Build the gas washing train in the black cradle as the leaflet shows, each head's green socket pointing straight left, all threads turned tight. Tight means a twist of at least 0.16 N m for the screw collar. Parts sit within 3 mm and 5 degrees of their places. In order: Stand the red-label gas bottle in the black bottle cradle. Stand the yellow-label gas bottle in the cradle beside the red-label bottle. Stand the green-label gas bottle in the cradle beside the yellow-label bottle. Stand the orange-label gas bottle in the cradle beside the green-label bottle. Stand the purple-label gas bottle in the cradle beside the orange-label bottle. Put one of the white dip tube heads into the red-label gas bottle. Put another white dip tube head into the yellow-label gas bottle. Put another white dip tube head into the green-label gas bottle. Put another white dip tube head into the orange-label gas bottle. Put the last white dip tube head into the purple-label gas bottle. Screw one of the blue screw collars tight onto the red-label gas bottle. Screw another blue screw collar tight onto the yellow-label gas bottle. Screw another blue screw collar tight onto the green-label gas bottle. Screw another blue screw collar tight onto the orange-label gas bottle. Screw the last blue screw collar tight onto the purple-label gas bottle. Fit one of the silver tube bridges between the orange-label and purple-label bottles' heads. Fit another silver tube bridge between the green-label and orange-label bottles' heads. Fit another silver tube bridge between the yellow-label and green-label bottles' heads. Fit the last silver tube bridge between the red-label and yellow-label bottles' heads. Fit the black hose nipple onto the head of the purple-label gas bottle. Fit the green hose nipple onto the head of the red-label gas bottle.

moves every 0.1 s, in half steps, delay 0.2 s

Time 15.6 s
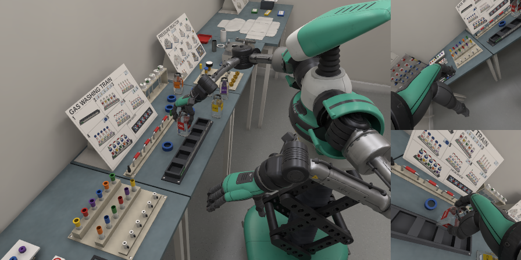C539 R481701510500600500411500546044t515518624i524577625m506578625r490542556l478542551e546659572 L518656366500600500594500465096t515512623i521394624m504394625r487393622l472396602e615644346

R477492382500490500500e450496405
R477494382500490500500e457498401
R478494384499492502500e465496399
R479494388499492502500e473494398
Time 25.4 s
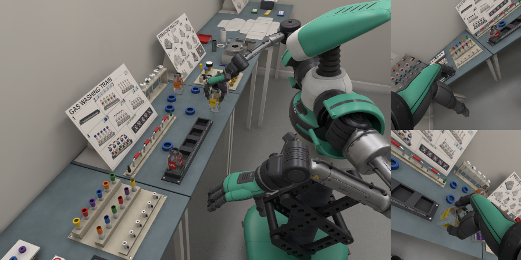C539 R516700554500600500409500542044t515517624i523576625m507576625r490542556l478541551e600642602 L518656366500600500594500465096t515512623i521394624m504394625r487393622l472396602e615644346

R447498394
R447496396500496502500
R447500396500496500500
R447498396500496500500
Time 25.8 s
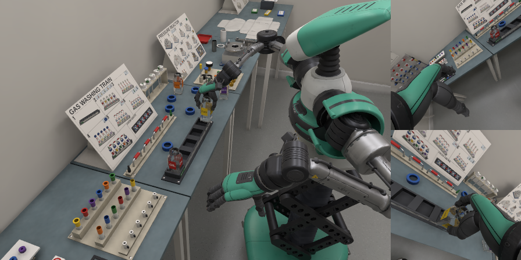C539 R505700534500600500409500541044t515517624i523576625m507576625r490543556l478541551e574652596 L518656366500600500594500465096t515512623i521394624m504394625r487393622l472396602e615644346

R447498394500496500500e397522424
R447498396e405514416
R447496396500496502500e417512413
R447498396e426510409
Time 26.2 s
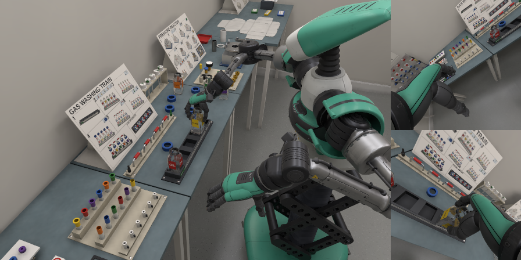C539 R494700513501600501408500538044t515517624i523576625m507576625r490543556l478541551e553657581 L518656366500600500594500465096t515512623i521394624m504394625r487393622l472396602e615644346

R448498397499496502500e436506409
R448500399e445504409
R460508421498496500500
R479526456
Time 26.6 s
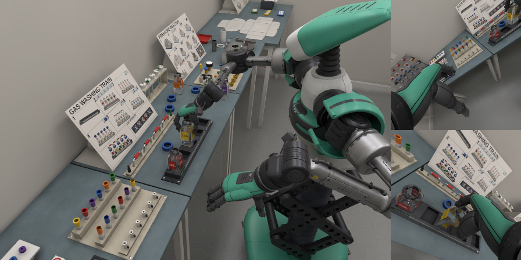C539 R483700492500600501407500536044t515517624i523576625m507576625r490543556l478541551e539658562 L518656366500600500594500465096t515512623i521394624m504394625r487393622l472396602e615644346

R493532489
hold
hold
hold
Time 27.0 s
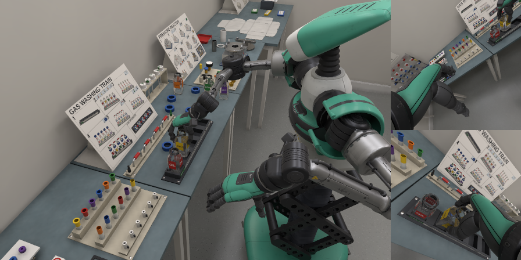C539 R480705487500600500406500535044t515517624i523576625m507576625r490543556l478541551e537661557 L518656366500600500594500465096t515512623i521394624m504394625r487393622l472396602e615644346

hold
hold
hold
hold
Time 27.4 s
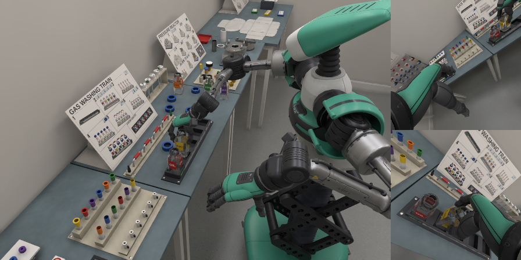C539 R480705487500600500406500535044t515517624i523576625m507576625r490543556l478541551e537661557 L518656366500600500594500465096t515512623i521394624m504394625r487393622l472396602e615644346

hold
R502510500502500501500
R502520500
R502530500
R500530500
R500526502
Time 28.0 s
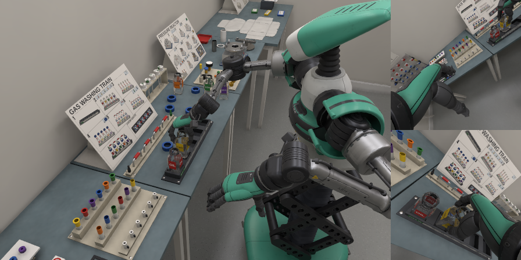C539 R481707487499600501406499535044t515517624i523576625m507576625r490543556l478541551e538662557 L518656366500600500594500465096t515512623i521394624m504394625r487393622l472396602e615644346

R500520502t502522495i500489498m499489497
R502512500t501508499i500496500m500496499
R502506500t500499500i500501500m500501500
Rt500499500
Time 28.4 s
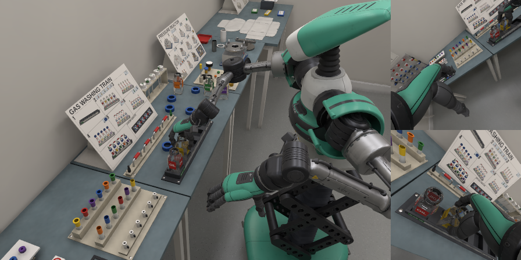C539 R481713487499600501406499535044t515517624i524576625m506576625r490543556l478541551e538664557 L518656366500600500594500465096t515512623i521394624m504394625r487393622l472396602e615644346

Rt500498500i500502500m500502500
R500502500t500498500i500502500m500502500
Rt500494500i500506500m500506500r500499501l500499501
Rr500499502l501498503
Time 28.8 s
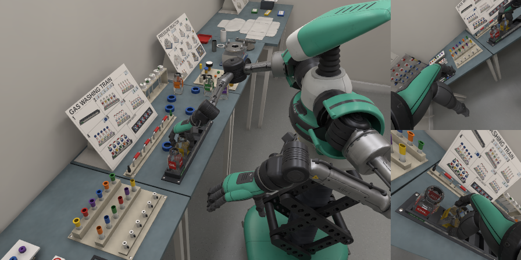C539 R481713487499600501406499535049t515514624i524579625m506579625r490543556l478541551e538664557 L518656366500600500594500465096t515512623i521394624m504394625r487393622l472396602e615644346

Rt500496500i500503500m500503500r500498506l501498505
Rt500499500m500501500r500499504l500499503
Rl500500502
Rr500498503l500500502
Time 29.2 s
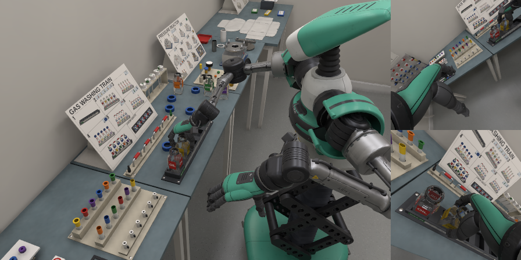C539 R481713487499600501406499535059t515509624i524584625m506584625r490541560l479539555e538664556 L518656366500600500594500465096t515512623i521394624m504394625r487393622l472396602e615644346

Rr500498503
Rr500499503
Rr500500502l501500502
hold
